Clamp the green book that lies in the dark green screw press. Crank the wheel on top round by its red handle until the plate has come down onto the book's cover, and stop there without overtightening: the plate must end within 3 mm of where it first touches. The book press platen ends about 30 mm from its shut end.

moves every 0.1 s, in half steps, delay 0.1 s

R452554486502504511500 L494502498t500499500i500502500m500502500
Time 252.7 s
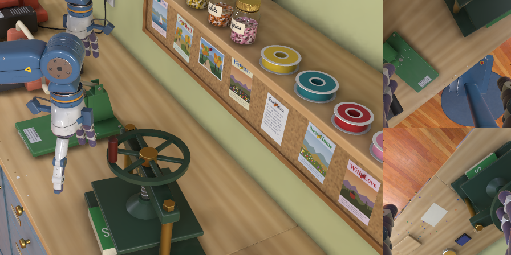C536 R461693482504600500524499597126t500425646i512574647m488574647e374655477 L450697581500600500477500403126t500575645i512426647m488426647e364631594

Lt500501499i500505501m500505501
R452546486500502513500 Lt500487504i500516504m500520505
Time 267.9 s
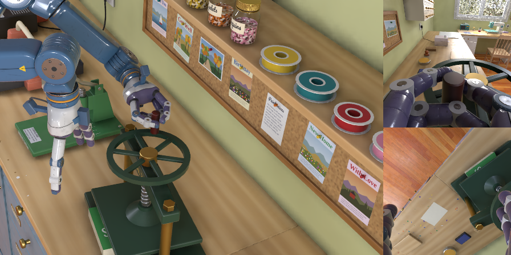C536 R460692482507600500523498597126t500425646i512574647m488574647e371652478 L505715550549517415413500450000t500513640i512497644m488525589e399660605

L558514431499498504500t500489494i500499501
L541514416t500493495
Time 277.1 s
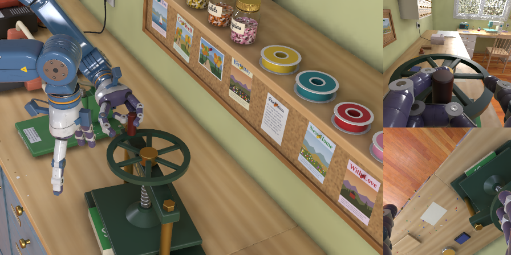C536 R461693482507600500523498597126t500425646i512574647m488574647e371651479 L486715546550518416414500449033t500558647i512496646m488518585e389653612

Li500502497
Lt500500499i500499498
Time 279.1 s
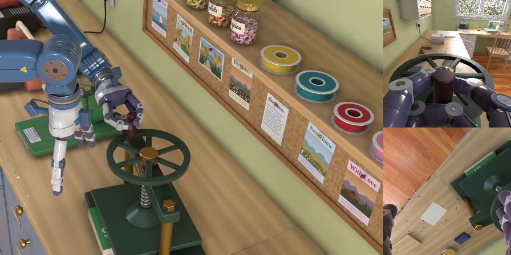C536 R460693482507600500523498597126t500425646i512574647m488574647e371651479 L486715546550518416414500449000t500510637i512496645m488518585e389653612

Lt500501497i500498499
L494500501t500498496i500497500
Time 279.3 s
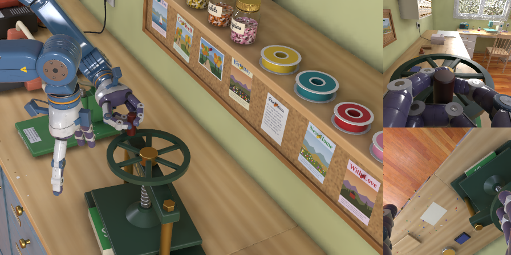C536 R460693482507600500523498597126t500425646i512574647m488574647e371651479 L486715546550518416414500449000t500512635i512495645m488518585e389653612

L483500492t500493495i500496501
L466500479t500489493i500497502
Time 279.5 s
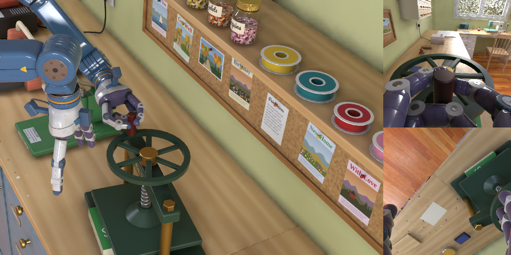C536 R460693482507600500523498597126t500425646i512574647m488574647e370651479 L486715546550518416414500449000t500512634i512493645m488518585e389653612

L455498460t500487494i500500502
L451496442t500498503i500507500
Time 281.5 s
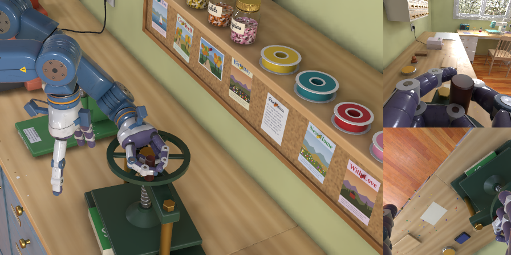C536 R460693482507600500523498597126t500425646i512574647m488574647e370651479 L504715507551518416414500449000t500513638i512504644m488518583e402658568

Lt500528503i500488502
Lt500528501i500478507m500501500
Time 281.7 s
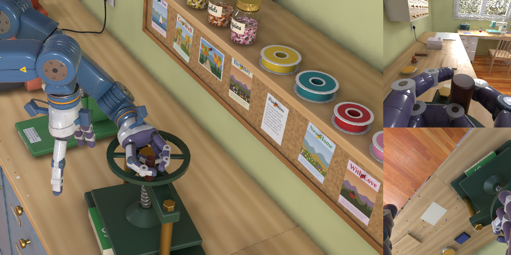C536 R461693482507600500523498597126t500425646i512574647m488574647e371651479 L504715507551518416414500448000t500523640i512498644m488518582e402658568

Lt500517502i500478506
Lt500512505i500477505
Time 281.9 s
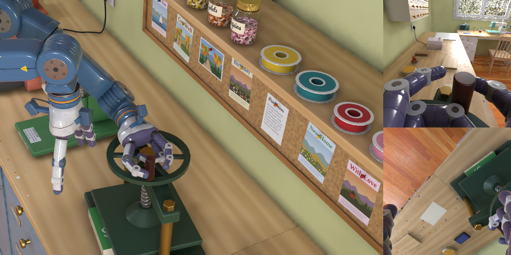C536 R460693482507600500523498597126t500425646i512574647m488574647e371652479 L504715508551518416414500449025t500543641i512482649m488518583e402658569

Lt500509506i500476503
Lt500510505i500476501
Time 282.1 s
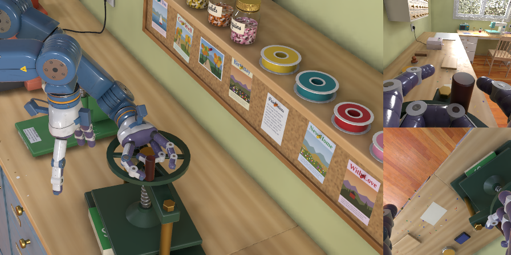C536 R460693482507600500523498597126t500425646i512574647m488574647e371652479 L504715507550518416414500449035t500548644i512473651m488519583e402658569

Lt500513503i500476499
Lt500516501i500476497
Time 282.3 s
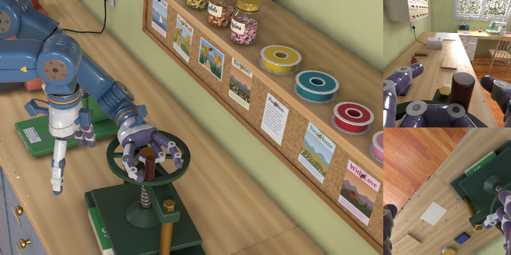C536 R461693482507600500523498597126t500425646i512574647m488574647e371652479 L504715508550518416414500449053t500557648i512454652m488519582e402658569

Lt500517498i500478496
L492498494t500513497i500483496
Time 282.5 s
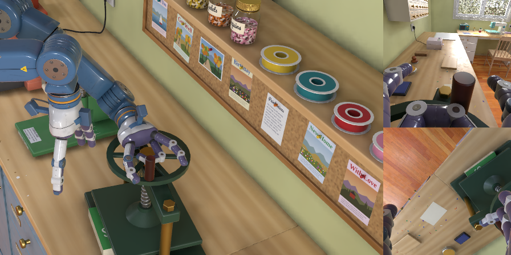C536 R460693482507600500523498597126t500425646i512574647m488574647e371652479 L504715508550518416414500449067t500565648i512443650m488519582e402658569

Lt500507498i500488497
Li500492498
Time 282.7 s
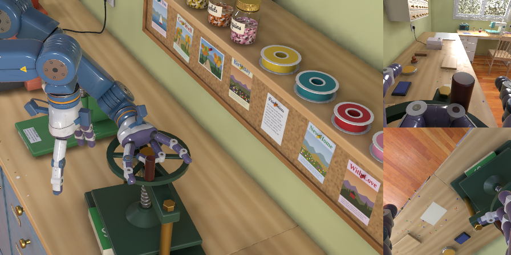C536 R460693482507600500523498597126t500425646i512574647m488574647e371652479 L504715507550518416414500449082t500574646i512431647m488519582e402658569

L490484500
L486464505496500499500
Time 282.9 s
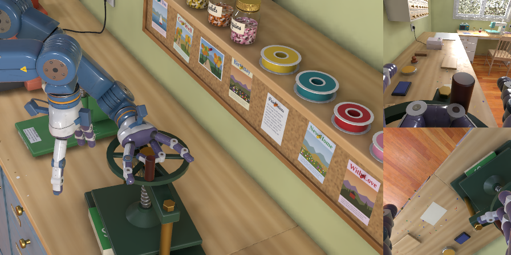C536 R461693482507600500523498597126t500425646i512574647m488574647e371652479 L504714508550518416414500449085t500575645i512427647m488519582e401658569

L486446509494500498500
L488438509494502495500
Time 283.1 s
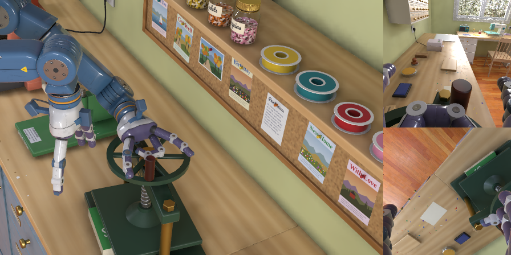C536 R461693482507600500523498597126t500425646i512574647m488574647e371652479 L503710509551517415414499449085t500575645i512427647m488519582e401656570

L492432511494502495500
L495434516494500495500
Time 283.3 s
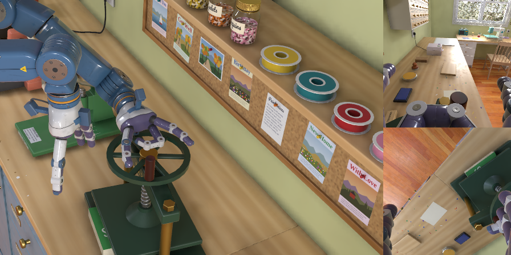C536 R460693482507600500523498597126t500425646i512574647m488574647e371652479 L502704510550514415414500449085t500575645i512427647m488519582e399654571

L497438528491500496500
L495446539489500494500
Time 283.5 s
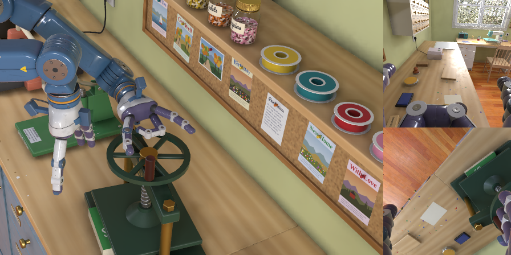C536 R460693482507600500523498597126t500425646i512574647m488574647e371652479 L503697513551511415414500449085t500575645i512427647m488519582e397651574

L495456549491500496500
L494464554492500494500
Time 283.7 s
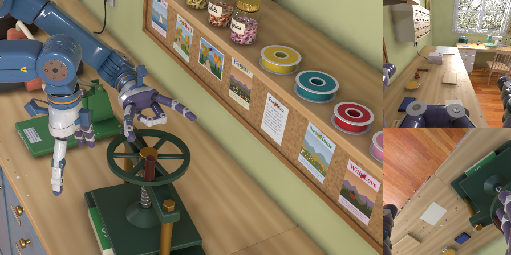C536 R460693482507600500523498597126t500425646i512574647m488574647e371652479 L503692517551507414414500449085t500575645i512427647m488519582e396650577

L496474555494500495500
L497482550494500495500
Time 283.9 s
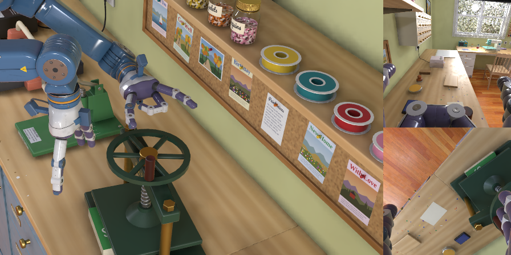C536 R460693482507600500523498597126t500425646i512574647m488574647e371652479 L503688525551504414414500449085t500575646i512427647m488519582e395649585

L497488540494500498500
L497492530496500499500
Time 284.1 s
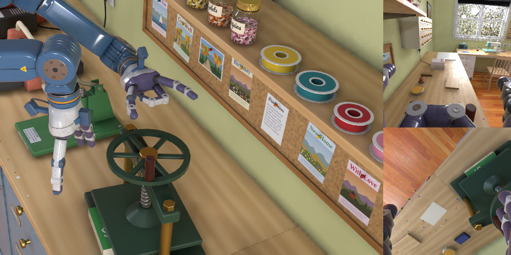C536 R460693482507600500523498597126t500425646i512574647m488574647e371652479 L503686530551502414414500449085t500575646i512427647m488519582e394649589

L495496516
L494498505
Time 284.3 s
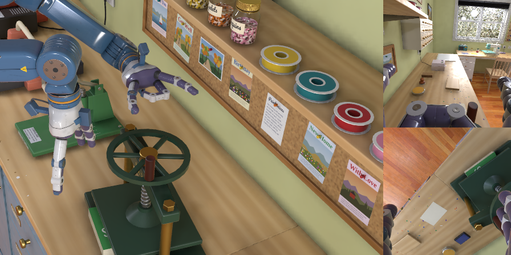C536 R460693482507600500523498597126t500425646i512574647m488574647e371652479 L504686532551501414414499449085t500575646i512427647m488519582e394650590

hold
hold
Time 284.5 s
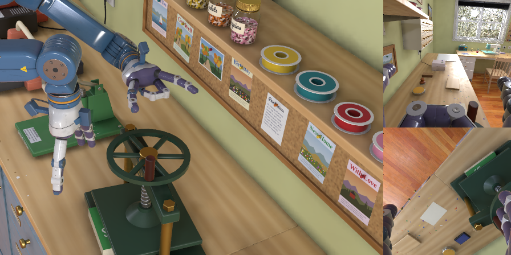C536 R460693482507600500523498597126t500425646i512574647m488574647e371652479 L503686533551501414414499449085t500575646i512427647m488519582e394650591

hold
hold
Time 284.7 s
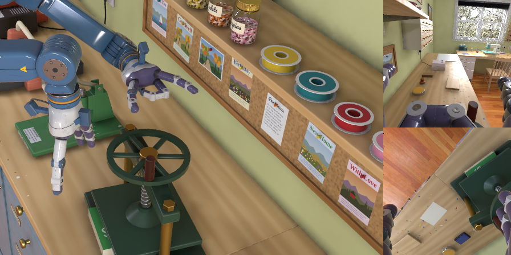C536 R460693482507600500523498597126t500425646i512574647m488574647e371652479 L503686533551501414414499449085t500575646i512427647m488519582e394650591

Lt500495500i500505500m500493532
Lt500501500i500499500m500455564
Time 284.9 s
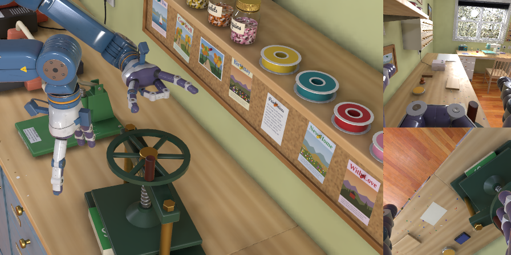C536 R460693482507600500523498597126t500425646i512574647m488574647e371652479 L503686533551501414414499449084t500575646i512427647m488519584e394650591

Lt500502500i500498500m500408558
Lm500420533
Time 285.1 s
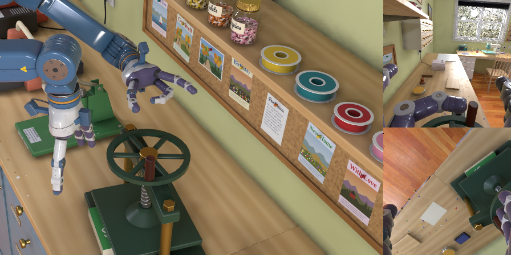C536 R460693482507600500523498597126t500425646i512574647m488574647e371652479 L503686533551501414414499449103t500575646i512426646m488482645e394650591

Lm500452505
Lm500479495
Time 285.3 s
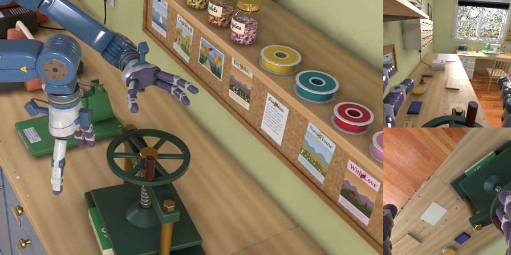C536 R460693482507600500523498597126t500425646i512574647m488574647e371652479 L503686533551501414414499449125t500576646i512426647m488441651e394650591

Lm500489496
hold
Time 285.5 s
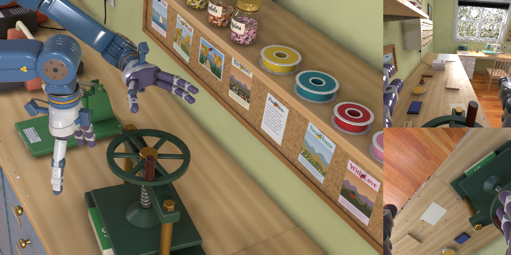C536 R460693482507600500523498597126t500425646i512574647m488574647e371652479 L503686533551501414414499449126t500575646i512426647m488430648e394650591

hold
hold
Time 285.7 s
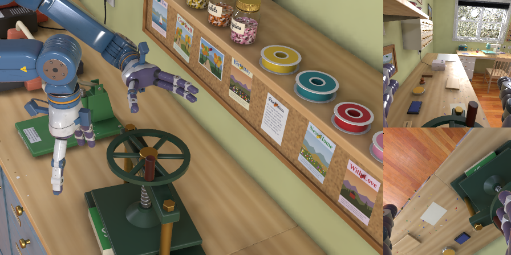C536 R460693482507600500523498597126t500425646i512574647m488574647e371652479 L503686533551501414414499449126t500576646i512426647m488427647e394650591

Lm500499500
hold
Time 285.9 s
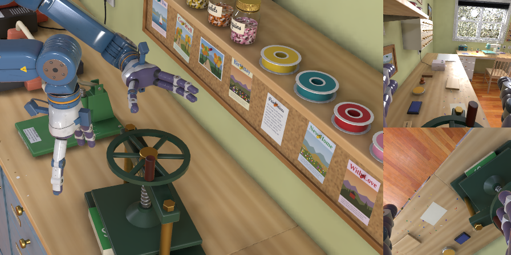C536 R460693482507600500523498597126t500425646i512574647m488574647e371652479 L503686533551501414414499449126t500576646i512426647m488427646e394650591

hold
hold
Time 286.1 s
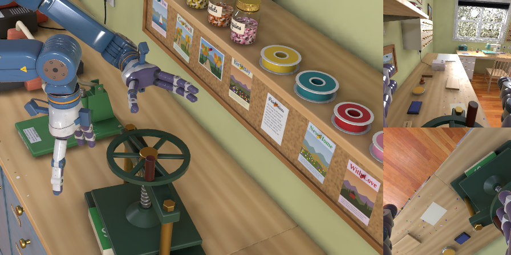C536 R460693482507600500523498597126t500425646i512574647m488574647e371652479 L503686533551501414414499449126t500576646i512426647m488426646e394650591

hold
hold
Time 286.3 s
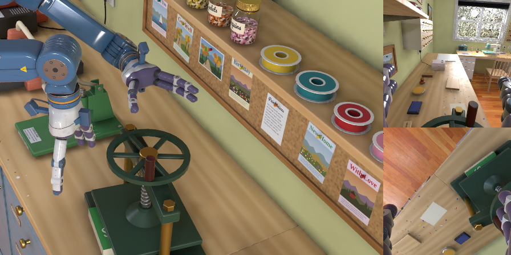C536 R460693482507600500523498597126t500425646i512574647m488574647e371652479 L503686533551501414414499449126t500576646i512426647m488426646e394650591

hold
hold
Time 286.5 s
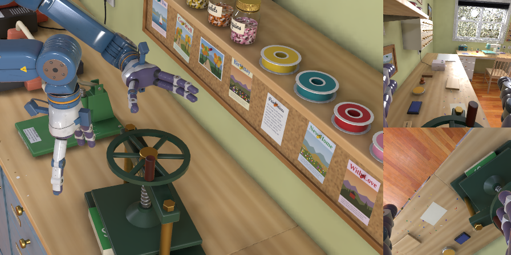C536 R460693482507600500523498597126t500425646i512574647m488574647e371652479 L503686533551501414414499449126t500576646i512426647m488426646e394650591

hold
hold
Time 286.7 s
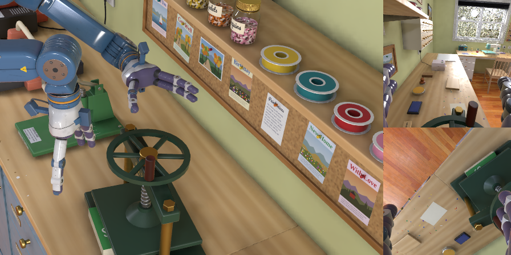C536 R460693482507600500523498597126t500425646i512574647m488574647e371652479 L503686533551501414414499449126t500576646i512426647m488426646e394650591

hold
hold
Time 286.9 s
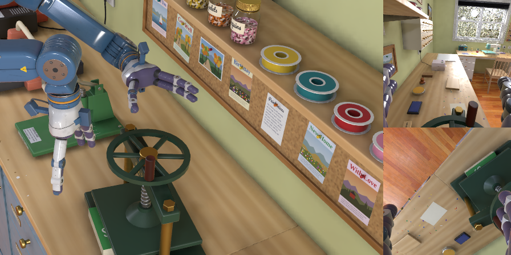C536 R460693482507600500523498597126t500425646i512574647m488574647e371652479 L503686533551501414414499449126t500576646i512426647m488426646e394650591

done
